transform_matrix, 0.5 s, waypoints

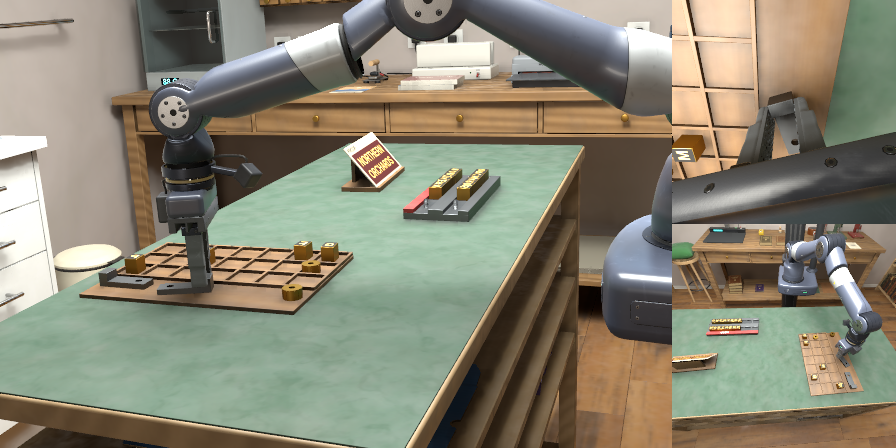R 677 222 889, 0 0 -100, -43 90 0, 23. Base. Camera 13 1096 1243, 45 -86 -26, -89 -45 -6
matrix: -0.901 -0.433 -0.005 0.677 -0.433 0.901 -0.005 0.222 0.006 -0.002 -1.000 0.889; gripper: 0.023
base: 0.000 0.000 0.000

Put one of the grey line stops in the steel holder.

matrix: -0.894 -0.449 -0.006 0.675 -0.449 0.894 -0.006 0.216 0.009 -0.003 -1.000 0.930; gripper: 0.000
